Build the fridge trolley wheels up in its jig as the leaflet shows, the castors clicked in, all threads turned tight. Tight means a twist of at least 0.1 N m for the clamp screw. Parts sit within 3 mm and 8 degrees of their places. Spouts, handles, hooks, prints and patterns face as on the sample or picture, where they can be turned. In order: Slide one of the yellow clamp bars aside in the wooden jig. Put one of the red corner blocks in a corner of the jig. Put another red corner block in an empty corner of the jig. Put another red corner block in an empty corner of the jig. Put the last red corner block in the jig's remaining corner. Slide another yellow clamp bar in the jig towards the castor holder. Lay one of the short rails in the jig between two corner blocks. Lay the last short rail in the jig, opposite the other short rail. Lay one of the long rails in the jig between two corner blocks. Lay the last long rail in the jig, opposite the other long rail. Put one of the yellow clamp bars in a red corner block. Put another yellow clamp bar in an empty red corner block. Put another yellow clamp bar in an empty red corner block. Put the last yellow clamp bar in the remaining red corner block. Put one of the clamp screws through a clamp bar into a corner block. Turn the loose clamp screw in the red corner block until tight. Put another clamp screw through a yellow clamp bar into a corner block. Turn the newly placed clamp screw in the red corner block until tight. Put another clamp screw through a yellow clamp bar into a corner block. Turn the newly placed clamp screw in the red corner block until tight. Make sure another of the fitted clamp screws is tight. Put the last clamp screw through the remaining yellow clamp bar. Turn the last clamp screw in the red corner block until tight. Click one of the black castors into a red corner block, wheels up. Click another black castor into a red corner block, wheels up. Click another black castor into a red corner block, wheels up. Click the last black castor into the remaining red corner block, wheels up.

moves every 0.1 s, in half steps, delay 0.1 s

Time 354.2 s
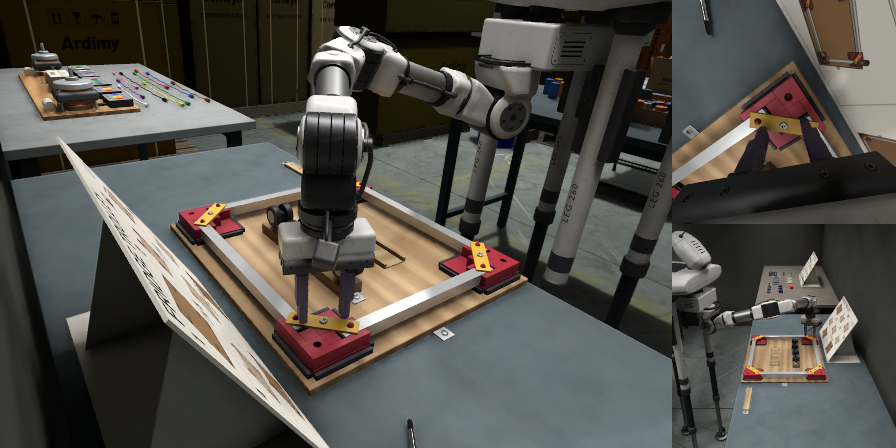C527 R498592367499600500403499477054e508523458

R497454580500480500500
R495464599500476500500
R495476610500474500500e481500610
R496484613502472498500e484512616
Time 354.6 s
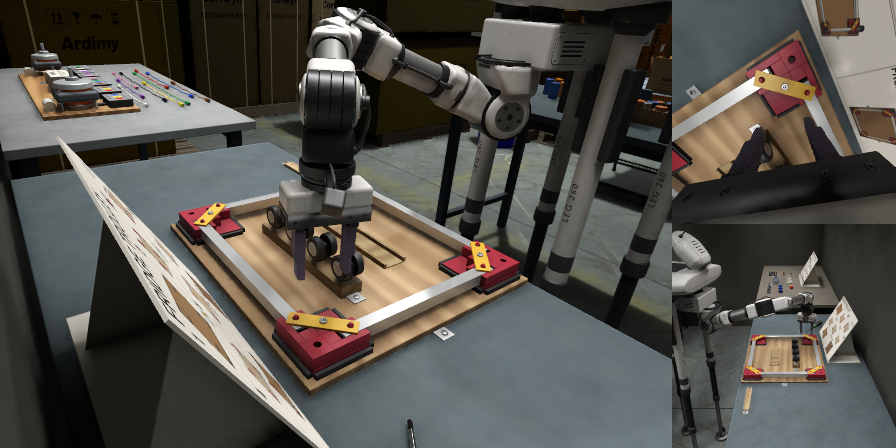C527 R497583385498600500407498463054e505517478

R493490610502472498500e495506610
R495492601502476500500e503502600
R497494582500480500500e499522582
R498498558500486500500e496532560
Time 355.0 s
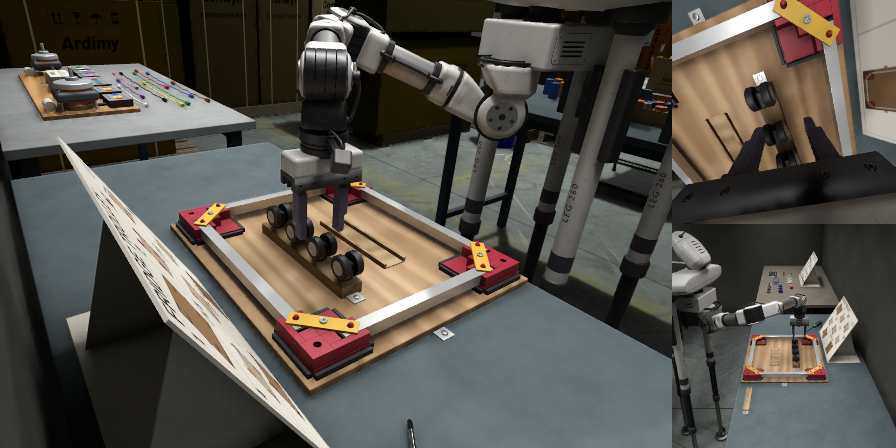C527 R495581407499600500415499447054e504520500

R497500533502492498500
R499500515502496500500
hold
hold
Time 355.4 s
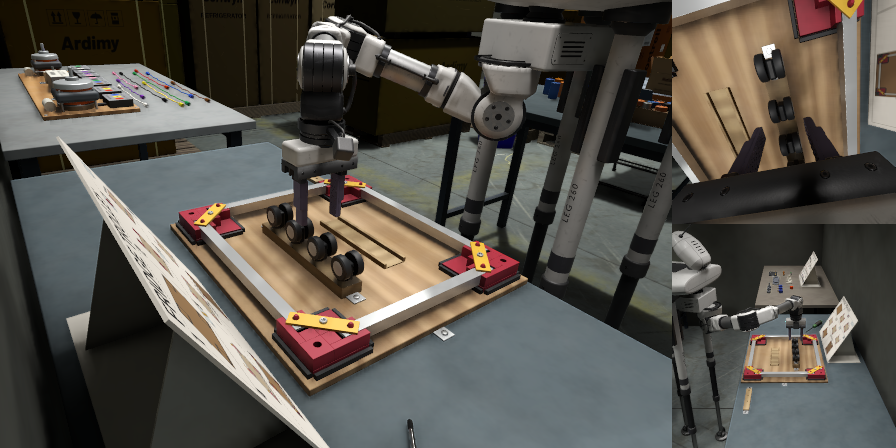C527 R495581414499600500419499442054e504522504

hold
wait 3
R500502498
hold
hold
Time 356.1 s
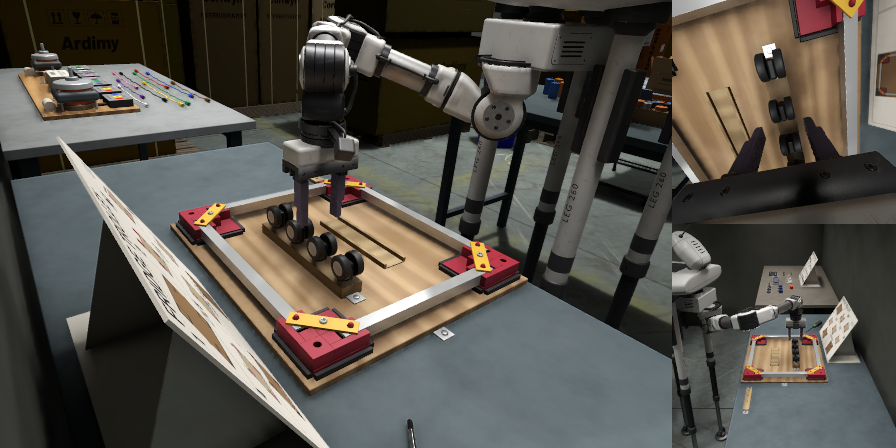C527 R495581413499600500419499442054e504522504

hold
R500514500
R500528500
R502538500
